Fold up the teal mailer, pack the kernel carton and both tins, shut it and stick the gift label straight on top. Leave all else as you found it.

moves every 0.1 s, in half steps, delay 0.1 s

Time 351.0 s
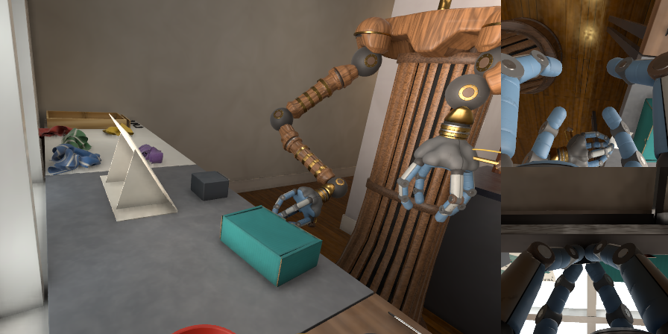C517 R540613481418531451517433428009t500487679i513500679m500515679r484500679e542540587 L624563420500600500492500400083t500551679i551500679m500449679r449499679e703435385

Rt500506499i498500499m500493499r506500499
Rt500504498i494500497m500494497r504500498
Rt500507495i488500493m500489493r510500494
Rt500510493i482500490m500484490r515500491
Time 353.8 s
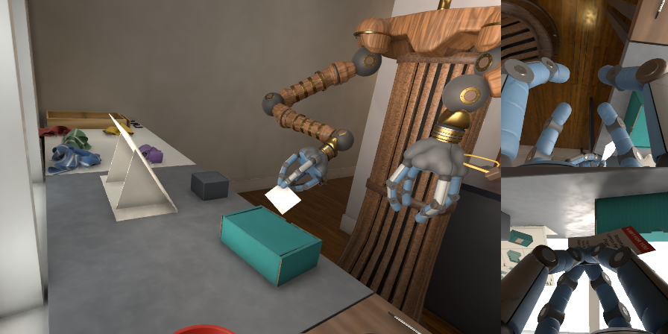C517 R540581480429559460498442419002t500490679i511500680m500511679r488500679e531524593 L611564415494599511492510401055t500535679i537500679m500461679r461500679e702442383

R494456476508526466500m501485491 L448502482510498510500t500487500i487500500m500512500r512500500
R490466476506530466500t500509495i485500491m501487492r511500494 L448502484512500508500t500487500i487500500m500512500r512500500
R490470476504532468500t500508495i486500492m501489493r509500495 L450502484512500508500t500494500i487500500m500513500r512500500e482542494
R490472478504530468500t500507496i487500492m501489494e514512444 L450502484512498510500t500495499i493500499m500511499r511500499e482542492
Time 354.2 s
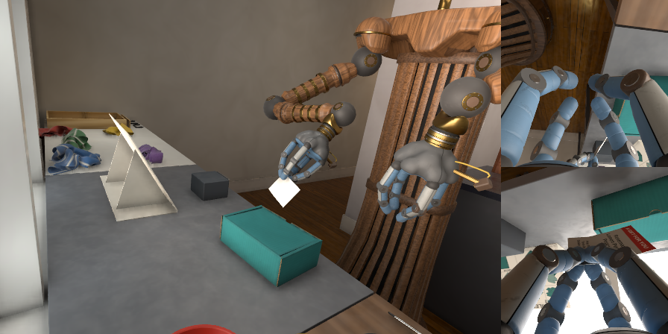C517 R539572475442578477467452419002t500490679i511500680m500511679r488500679e533528584 L599565411488597520492519402024t500519680i523500680m500475679r475500679e700451381

R490474478504530468500e502486446 L448502482510498510500i494500499m500506499r506500499
R490474476502530468500t500508496i486499492e486460450 L448500482510498508500i497500499r502500499
R488476476500530468500m501488493e476446458 L450502484512498508500t500495497i491500496m500506496r506500496
R488480474498530466500t500509494i484499490m501487492r511500494e474444468 L450502484512500510500t500499499i497500498m500502499r502500499
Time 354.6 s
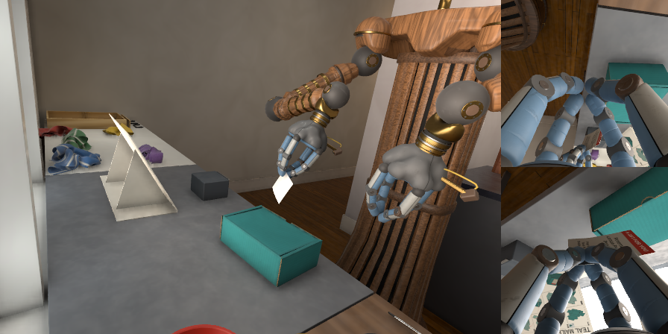C517 R537567470460591491439466429002t500490679i511500679m500511679r488500679e534526573 L587566407482594528491527404010t500514679i515500679m500484679r484500678e696459380

R488482474496528466500t500510494i482499489m501485491r512500493e476448478 L448502484510500510500t500495497i492500495m500508496r508500496
R488486474492528466500r513500493e476450488 L448502484510498508500t500496498i494500496
R488490472488528466500e480458496 L450502484512498508500t500499500i498500500m500502500r501500500
R488494472486526466500e494490502 L450502484510498510500i499500500m500501500
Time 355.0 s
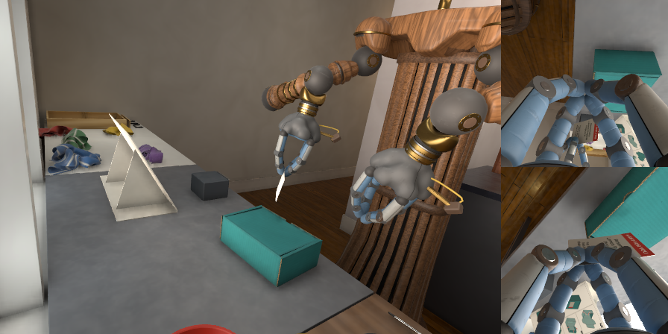C517 R536564465479598496420481443002t500490679i511500679m500511679r488500679e528514568 L577566404477591536490534407004t500512677i511500677m500488677r488500677e691469380

R488498472484526466500i482500489e508520504 L448504486510498510500
R490502472480526466500e516536508 L448506486510498508500i498500499r502500500
R490506472478526468500e520542514 L448508488508500506500t500501500i501500500m500499500r499500500
R492510472476524470500e522546516 L448512494506500506500t500499499i497500499m500502499r502500499
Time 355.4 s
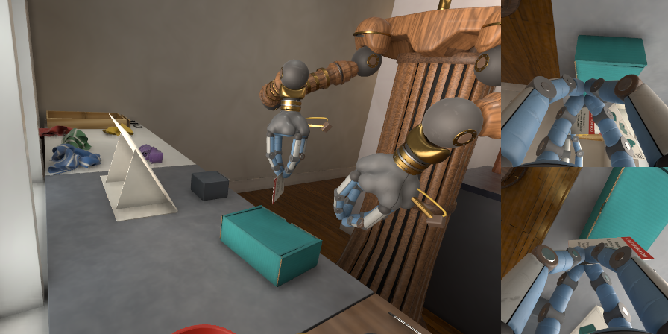C517 R534563456506599485406500465002t500490679i510500679m500511679r488500679e529516569 L564568399471585544488543410006t500513678i512500678m500487678r487500678e685478381

R492512470474524470500e526552516 L450518498506498506500t500501501i502500501m500499501r499500501
R490514470474524472500i481500489r512500493e538564512 L450522502
R492514472474524472500 L452524506
R494516472472524472500 L452524510
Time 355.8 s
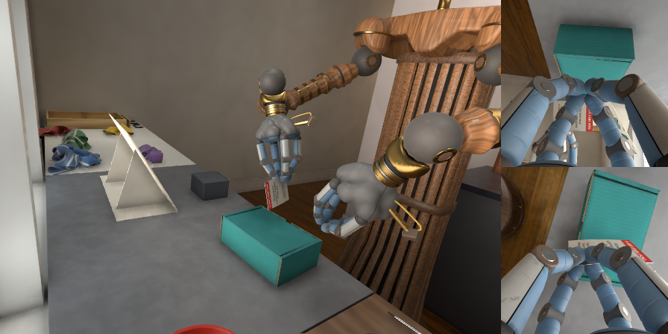C517 R532565448523591466403518481002t500490679i510500679m500511679r488500679e535527572 L553572398468582548487547413008t500514679i513500679m500486679r486500678e674486383

R492516472472526472500 L454526510
R494516470474524472500i481500488 L454528510
R494514472476522474500 L458528510
R496510484484516484500 L474516506
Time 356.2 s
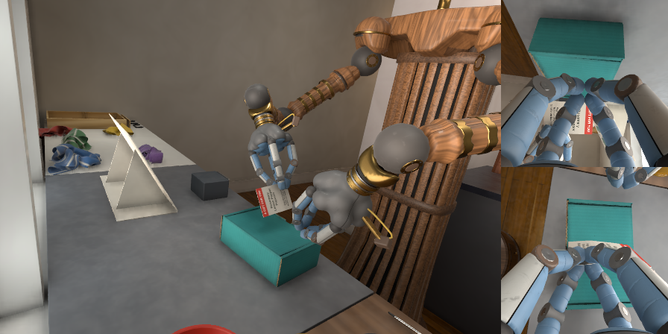C517 R531568440534576445407537494002t500490679i510500679m500511679r488500679e543539575 L542578400468582548487547413008t500514679i514500679m500486679r486500679e663491387

hold
Rt500509495i483500490m501488493r510501494
R504498504498500502500t500507496i485500491m501490495r508501496 L504496504
hold
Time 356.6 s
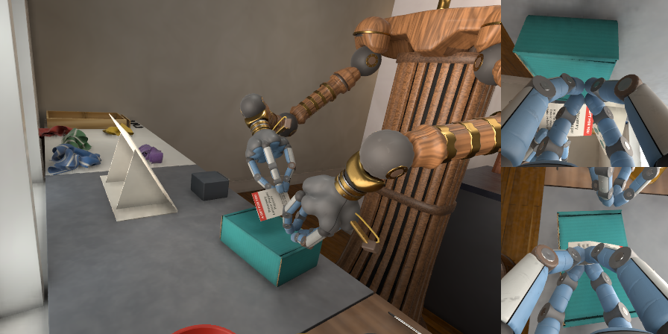C517 R530569438535570437410543497002t500490679i510500679m500511679r488500679e547544576 L538580400468582548487547412008t500514679i514500679m500486679r486500679e660493389

hold
Ri485499491
R500498502 L498498504
L498496504
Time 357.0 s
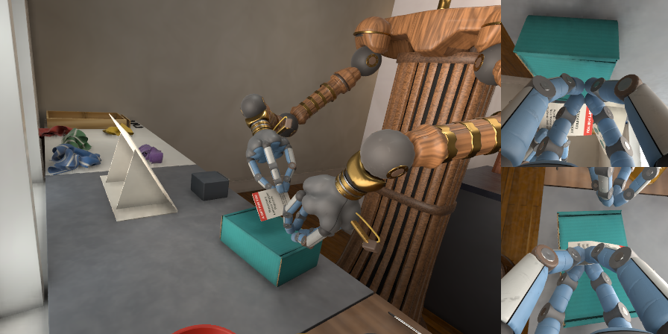C517 R530569438535569437410542497002t500490679i510501679m500512680r488501679e547544576 L539580400468582548487546412008t500514679i514500679m500486679r486500679e660493389

Ri488500493m501488493r509500495
hold
hold
R504520494496494506500i487499492m501489494
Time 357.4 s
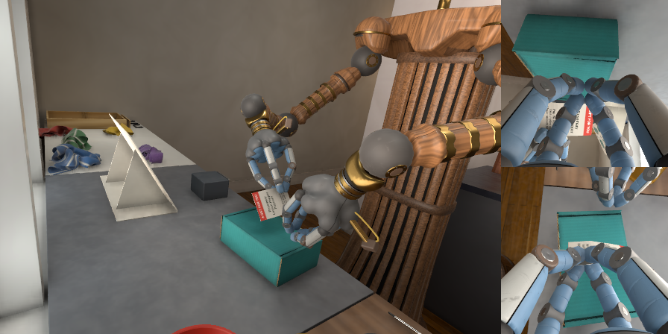C517 R530569438535569437410542497002t500490679i511500680m500511679r488500679e547544576 L538580400468582548487546412008t500514679i514500679m500486679r486500679e660492389

R504542486492486510500r508500495e502502486
R504546488490486510500t500508496i486500492r509500495e504502488 Le486500504
R500538498492490508500t500509495i485500492m501487492r511500494 L500498502
R502530504496494504500t500510494i483500490m501486491r512500493
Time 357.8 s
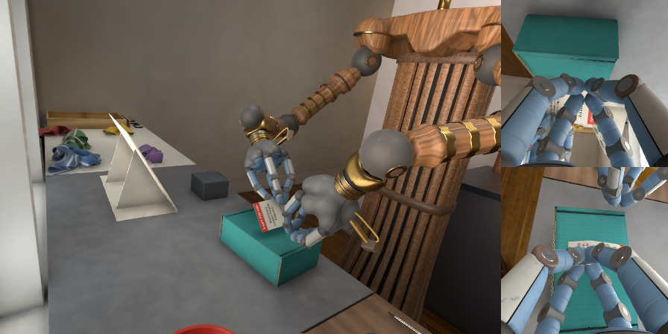C517 R531577435536568436408536487002t500490679i511500679m500511679r488500679e548545575 L538580400468582548487546412008t500514679i514500679m500486679r486500679e659492389

R502522506t500509495i484499491m501487493r510500495
R500516506502504498500t500507496i487499492m501489494r508500496
R498514506504508496500
R496514508506510494500i488500493
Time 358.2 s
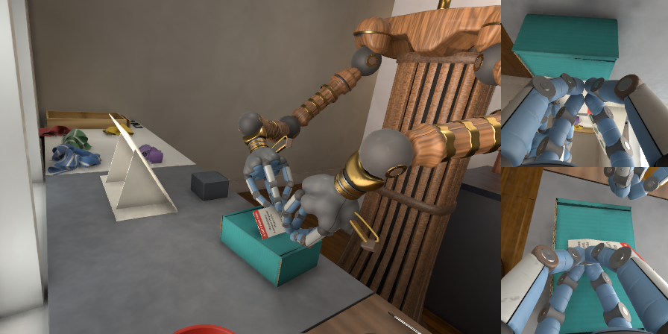C517 R531583436536568436408537487002t500490679i511500679m500511679r488500679e550547575 L538580400468582548487546412008t500514679i514500679m500486679r486500679e659492389

R492514510506510492500r509500495
R492516512506510494500
R494516512506508496500i486499492r508500495
R496516510
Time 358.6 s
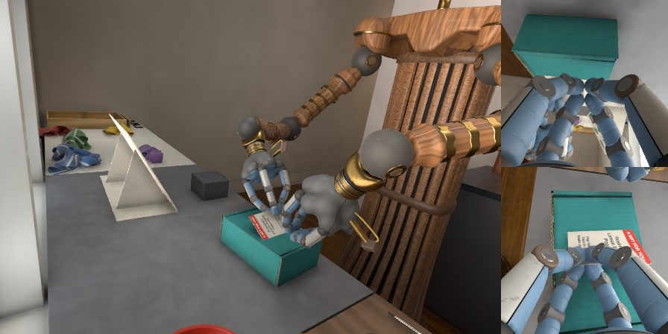C517 R529586437535569437409541495002t500490679i511500679m500511679r488500679e551548575 L538580400468582548487546412008t500514679i514500679m500486679r486500679e659492389

R498514506
R500508504i488500493
R500502504
hold
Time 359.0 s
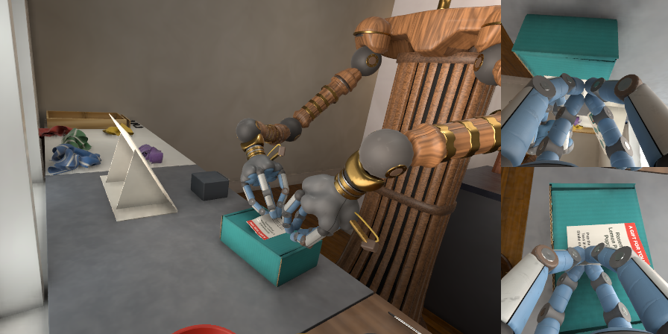C517 R528589438535570437409542497002t500490679i511500679m500511679r488500679e552549575 L538580400468582548487546412008t500514679i514500679m500486679r486500679e659492389

Ri486499492r508500496
hold
Ri488500493
hold
R502496502
hold
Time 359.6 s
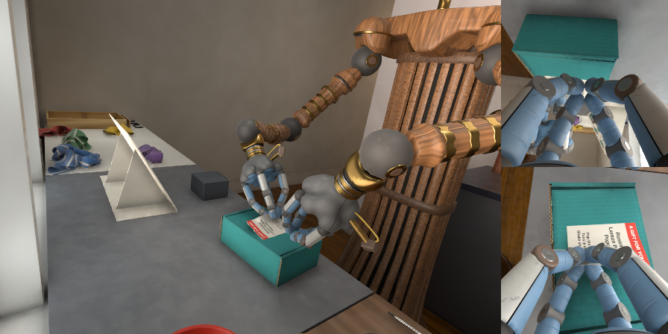C517 R528589438534570437409542497002t500490679i511500679m500511679r488500679e552549576 L538580400468582548487546412008t500514679i514500679m500486679r486500679e659492389

Ri486499492
hold
Ri488500493
L492500512502500502500
R500498504 L474502528502500504500
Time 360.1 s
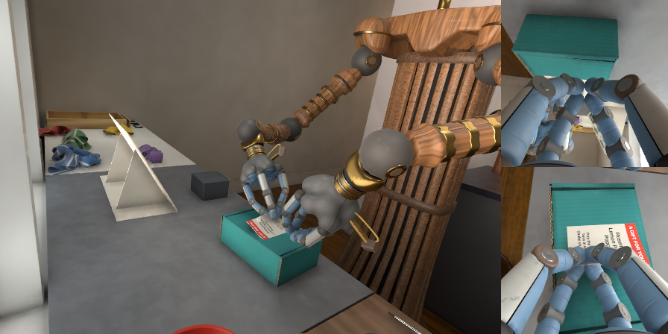C517 R529589438534570437409542497002t500490679i511500679m500511679r488500679e552549576 L538580400468582548487546412008t500514679i514500679m500486679r486500679e659492389

R500500506i486499492 L460504542504500506500e464518518
L456504544504498508500e464518518
R500500504i488500493 L456506544502498508500e466522520
R500502502 L458508542502498508500e464524522
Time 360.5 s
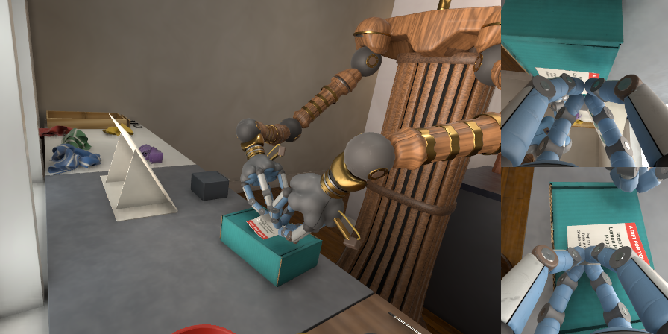C517 R528589439534570437409542497002t500490679i511500679m500511679r488500679e552549576 L530581408465579550486548414008t500514679i514500679m500486679r486500679e654495391

R502504502 L464518540502500506500e462528526
Ri486499492 L470532534502500504500e462530528
L480534526
Ri488500493 L492528512
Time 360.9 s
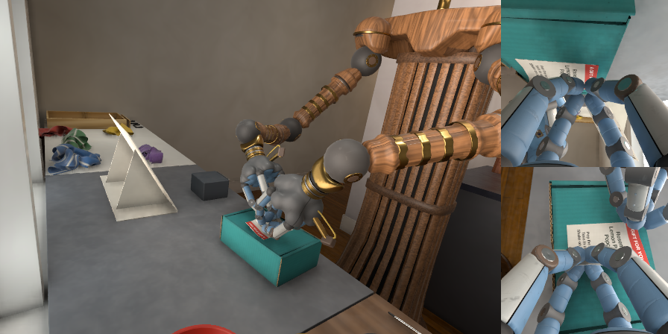C517 R528590439534570437409542497002t500490679i511500679m500511679r488500679e552549576 L522586416462577552484549415008t500514679i514500679m500486679r486500679e648500396

L500516502
L504510502
Ri486500492m502489494 L504508504
hold
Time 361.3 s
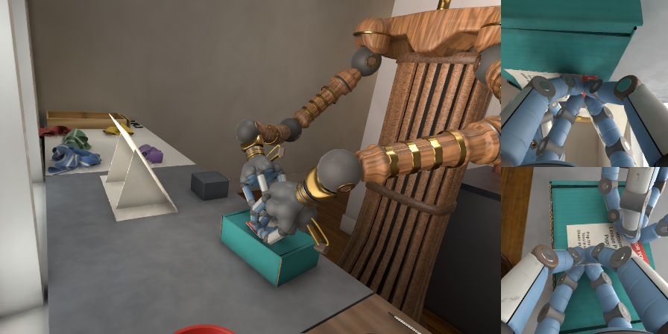C517 R528590439534570437409542497002t500490679i511500679m500511679r488500679e552549576 L520590417461576552484549415005t500511677i514499679m500486679r486500679e647503397

L506502506t500505502
L508492508t500505503i500502501
L518488516t500505503
L532490528t500504503
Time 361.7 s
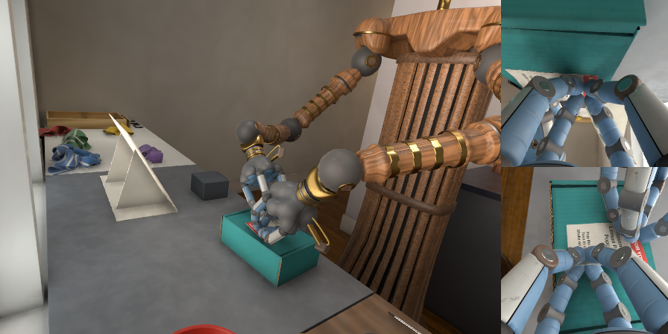C517 R528590439535570437409542497002t500490679i511500679m500511679r488500679e552549576 L521589417461576551484549414007t500513678i514500679m500486679r486500679e647502397

L534498528t500502501e526494488
L524508518t500499499i500500499e510502498
Rr507500496 L510512508
L504512506
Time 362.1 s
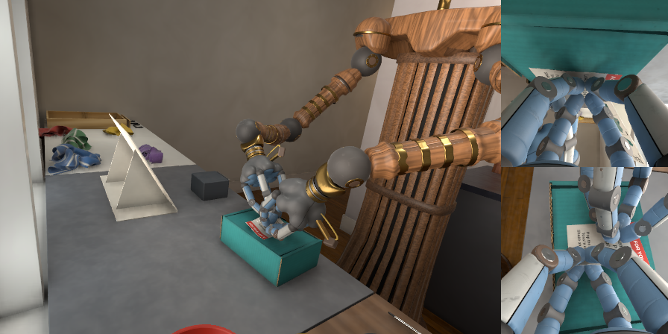C517 R528590439534570437409542497002t500490679i511500679m500511679r488500679e552549576 L527589421460576551484549414008t500514679i513500679m500486679r486500679e654501394

hold
L502508506
Lt500504503
Lt500505503
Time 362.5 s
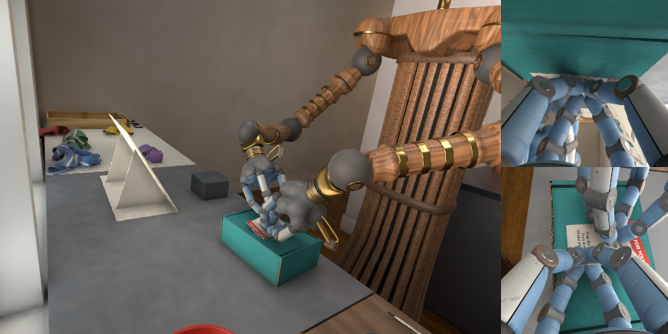C517 R528590439535570437409542497002t500490679i511500679m500511679r488500679e552549576 L527590421460576551484549414005t500511677i513499678m500486679r486500679e654502394

Ri485500491m502490494
Rt500504498i492500496m501495497r504500498 Lt500507504
Rt500499500i500500501m500499500r501500500
Ri501500500m500501500r499500500 Lt500508504
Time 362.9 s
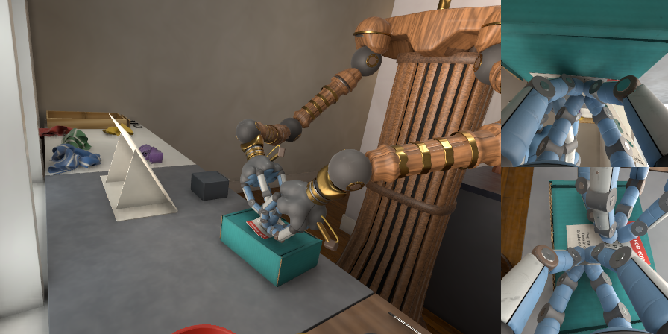C517 R528590439534570437409542497002t500490679i511501679m500512679r488500679e552549576 L527590421460576551484549414005t500510677i513499678m500486679r486499679e654502394

Rt500498500i502500500m500502500r498500500
Rt500498500i502500499r498500500 Lt500509504
Rt500498500i503500500m500503500r497500500 Lt500510505
Rt500492500i508500500m501509500r492500500
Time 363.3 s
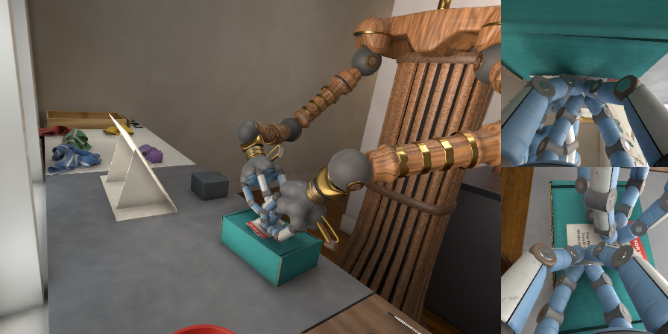C517 R528590439534570437409542497007t500487679i513501680m499513679r486501679e552549576 L527590421460576551484549414005t500511677i513499678m500486679r486499679e654502394

Rt500492499i509500499m501512499r489500499 Lt500510505
Rm501511499r489499500 Lt500511506
Rt500497500m501509500r489500502
Rr490500502 Lt500512506
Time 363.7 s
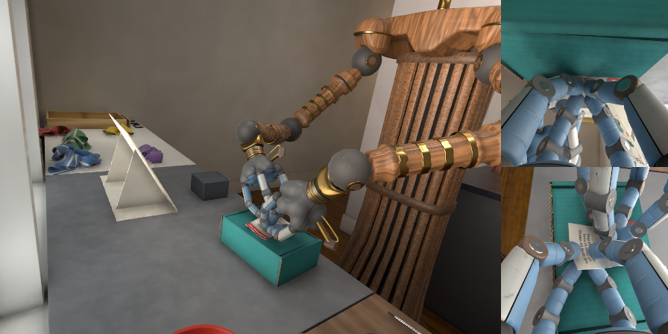C517 R528590438534570437409542497023t500479678i521501679m500522678r481500676e552549575 L527590422460576551484549414006t500511677i513499678m500486679r486500679e654502394

Rm501503501r494501503
Rt500503499i496499498m500498499r499501501 Lt500513506
Rt500509496i487499494m500489495r508501497
Rt500514492i479500489m500480490r517501491 Lt500514506
